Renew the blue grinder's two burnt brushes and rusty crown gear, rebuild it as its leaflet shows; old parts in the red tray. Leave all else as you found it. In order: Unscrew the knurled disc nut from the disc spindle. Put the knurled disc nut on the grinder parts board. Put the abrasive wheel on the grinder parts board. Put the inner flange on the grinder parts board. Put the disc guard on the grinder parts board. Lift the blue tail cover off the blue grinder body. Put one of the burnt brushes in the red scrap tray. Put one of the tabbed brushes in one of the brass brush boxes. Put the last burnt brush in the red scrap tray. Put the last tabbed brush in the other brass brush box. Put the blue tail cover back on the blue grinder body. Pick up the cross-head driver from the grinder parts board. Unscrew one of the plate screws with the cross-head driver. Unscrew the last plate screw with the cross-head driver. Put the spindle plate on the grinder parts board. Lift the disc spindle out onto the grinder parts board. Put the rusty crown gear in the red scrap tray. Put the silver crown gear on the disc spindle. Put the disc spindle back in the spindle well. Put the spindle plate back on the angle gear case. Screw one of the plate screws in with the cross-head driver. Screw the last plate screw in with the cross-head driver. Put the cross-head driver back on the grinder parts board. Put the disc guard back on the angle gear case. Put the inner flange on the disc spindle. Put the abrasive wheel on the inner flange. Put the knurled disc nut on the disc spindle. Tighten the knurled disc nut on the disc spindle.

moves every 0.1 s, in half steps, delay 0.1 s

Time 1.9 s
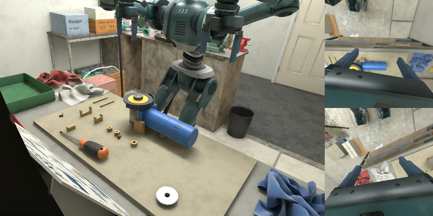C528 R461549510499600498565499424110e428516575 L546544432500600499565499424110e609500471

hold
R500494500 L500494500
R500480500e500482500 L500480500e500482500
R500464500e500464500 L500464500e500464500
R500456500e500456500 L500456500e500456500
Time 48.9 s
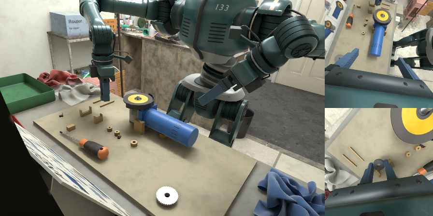C528 R452589429499600499542500409031e426514497 L534555381451577540563499578110e635518374

R494540503500520500500
R500530500
R502526500
R500524500498500500500e501506494
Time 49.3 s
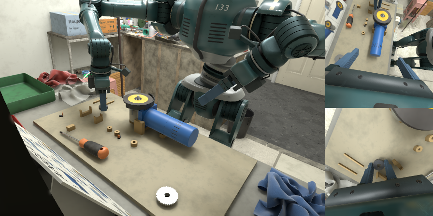C528 R450599430498600500528500404031e426519496 L534555381451577540563499578110e635518374

R500522500
R500516500
R502510500
hold
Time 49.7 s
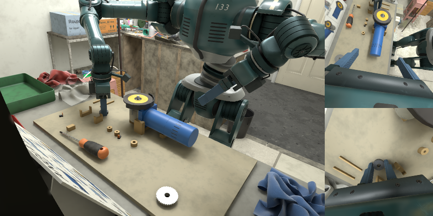C528 R450604430498600499528499404031e426520495 L534555381451577540563499578110e635518374

hold
R500500500500500500515
R500500500500500500514
hold
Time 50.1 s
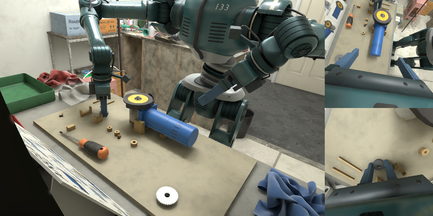C528 R451604430498600499528499404040e427520495 L534555381451577540563499578110e635518374

hold
hold
hold
R500486500
R500472500500502500540
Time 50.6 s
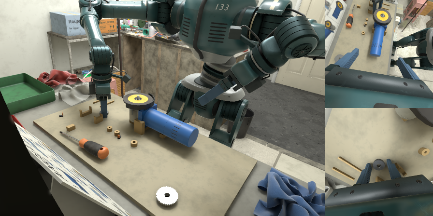C528 R451603430498600499528499404045e426520496 L534555381451577540563499578110e635518374

R508464497500516500540
R515460494500530500540
R527458492502534500540
R535458491500534500540
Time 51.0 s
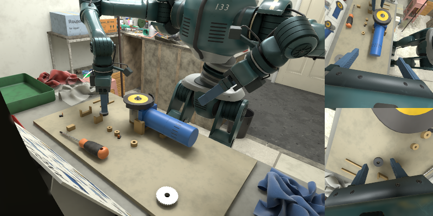C528 R454594428498600499510500400072e427516495 L534555381451577540563499578110e635518374

R539458488500534500538
R540458486500536500500
R544458485500536500500e508472474
R545460487500534500500
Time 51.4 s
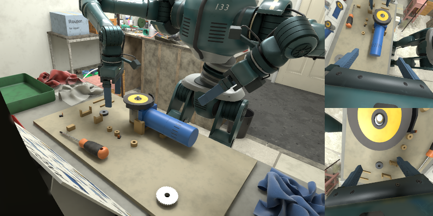C528 R463585426498600500483499401108e428512490 L534555381451577540563499578110e635518374

R546464485500534500500
R548466485500536498500
R546468485500536500500
R545474487500534500500
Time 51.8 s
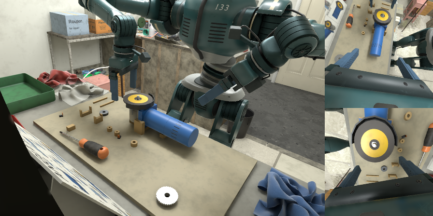C528 R473577423498600500457499410110e431507484 L534555381451577540563499578110e635518374

R539486488500534500500
R529500490500532500500
R515518494500520498500
R506532499
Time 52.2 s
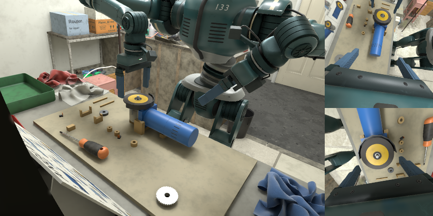C528 R479577421498600501439499421110e433507478 L534555381451577540563499578110e635518374

R502532500
R500522500500500500500
R500510500
hold
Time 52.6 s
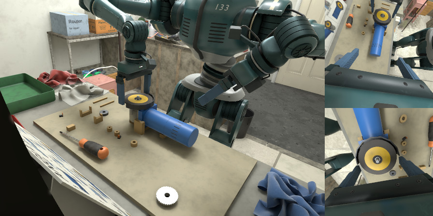C528 R479582421498600501438500421110e433509478 L534555381451577540563499578110e635518374

hold
R500500500500500500460
R500500500500500500460
R500500500500500500460
R500500500500500500460
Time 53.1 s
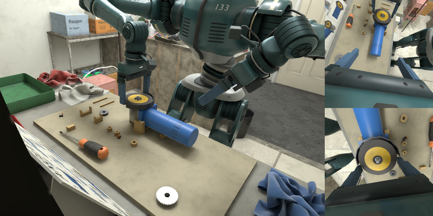C528 R479582421498600501438500421097e433509478 L534555381451577540563499578110e635518374

R500500500500500500490
R500500500500500500490
R500500500500500500490
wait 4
R500486500
R500474500
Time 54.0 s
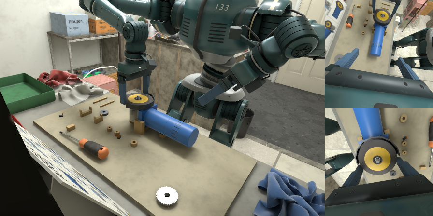C528 R479581421498600501438500421096e433509478 L534555381451577540563499578110e635518374

R500468500
R496468503e501474508
R480466517e492474529
R463470534e482486553
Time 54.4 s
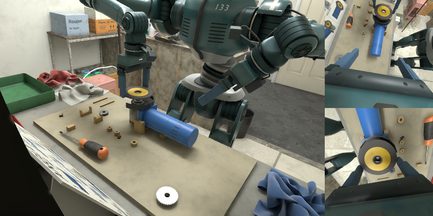C528 R478574422498600501438499421096e432504481 L534555380451577541563499578110e635518374

R445494553
R433520565
R431536565
R432542561
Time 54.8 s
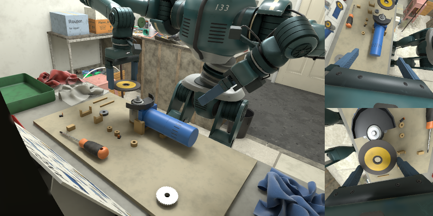C528 R464576435499600500438499421096e427508499 L534555381451577540563499578110e635518374

R434544560
R436546560e497520575
R436552558
R438556556
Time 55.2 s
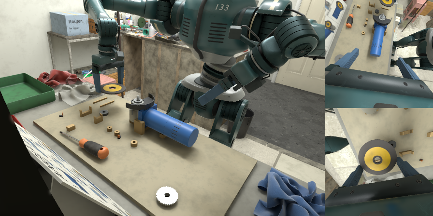C528 R449587448499600501438500421096e425513517 L534555381451577540563499578110e635518374

R448558544500502502500
R464556530
R482544515
R496530503
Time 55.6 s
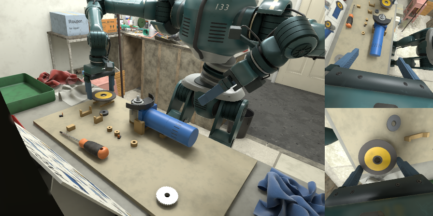C528 R441599455498600501438499422096e426518524 L534555381451577540563499578110e635518374

R502520498
R500514500
R498508500
hold
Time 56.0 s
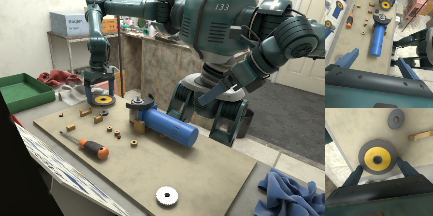C528 R441602455498600501438499422096e426519523 L534555381451577540563499578110e635518374

hold
hold
R502500500500500500514
hold
hold
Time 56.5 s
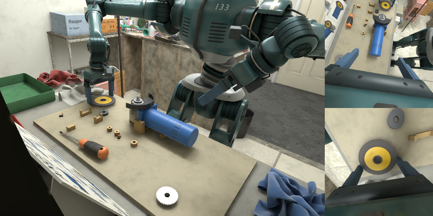C528 R441602455498600501438499422106e426519523 L534555381451577540563499578110e635518374

hold
hold
hold
R500486500
R501470496500500500460
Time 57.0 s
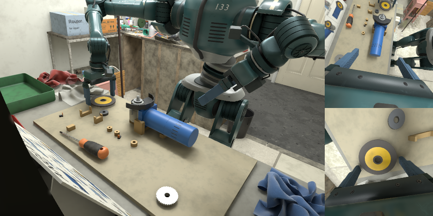C528 R441601455498600501438499422110e426519523 L534555381451577540563499578110e635518374

R518452483500500500460
R538440468500500500460e497474466
R554438454500500500460e496468444
R562444444500500500460
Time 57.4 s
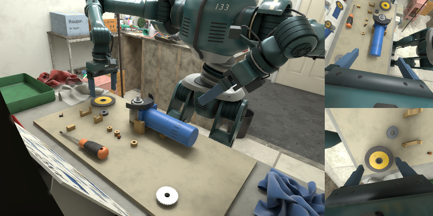C528 R448589448498600500438499422081e425514517 L534555381451577540563499578110e635518374

R568452439500498500463
R569456437
R569460437
R571462437e519474410
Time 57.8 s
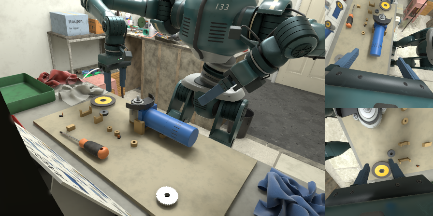C528 R464579435497600501438499421045e427509498 L534555381451577540563499578110e635518374

R573468435500500498500e527474407
R571476433
R564494440
R550514454
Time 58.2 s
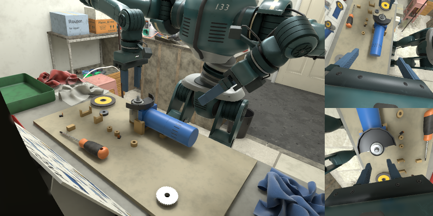C528 R479574421498600501438499421044e433505479 L534555381451577540563499578110e635518374

R527528476
R507534493
R500530500
R498522502500498500500
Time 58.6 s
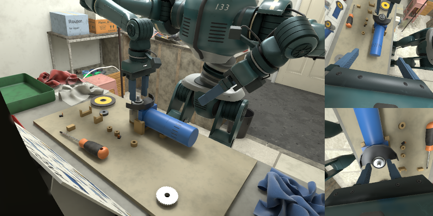C528 R483581418498600501438499421044e435509474 L534555381451577540563499578110e635518374

R500512502
hold
R500500500
hold
R500500500500500500460
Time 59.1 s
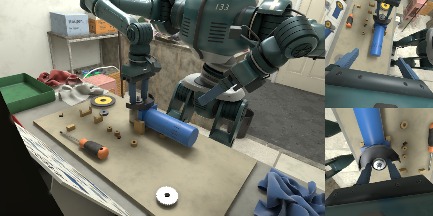C528 R483582418498600501439500421044e435510474 L534555381451577540563499578110e635518374

R500500500500500500460
R500500500500500500460
R500500500500500500467
hold
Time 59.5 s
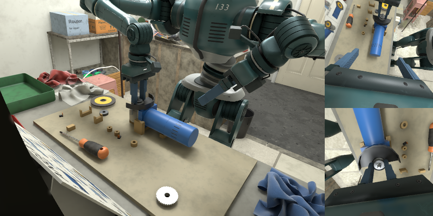C528 R483582418498600501439500421029e435510474 L534555381451577540563499578110e635518374

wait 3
R500484500
R500470500
R500464500
R494466499
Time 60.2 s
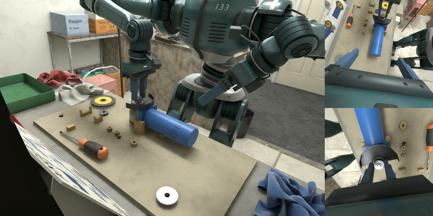C528 R483578418498600501439499421029e435507474 L534555381451577540563499578110e635518374

R473480496
R450498493
R436524491
R430546488e489524518
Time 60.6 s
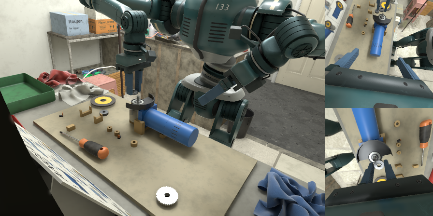C528 R475575417498600501439500421029e433508479 L534555381451577540563499578110e635518374

R435564487e492526511
R446570490
R465568493
R481562497498502500500
